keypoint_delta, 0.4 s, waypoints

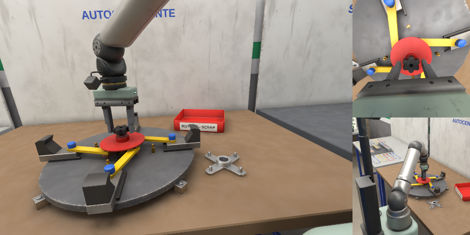R -172 176 479, 0 100 0, -99 0 15, 55. Camera 287, -1 30 95, 100 5 0

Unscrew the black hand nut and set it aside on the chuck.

R499500500462500444539500554
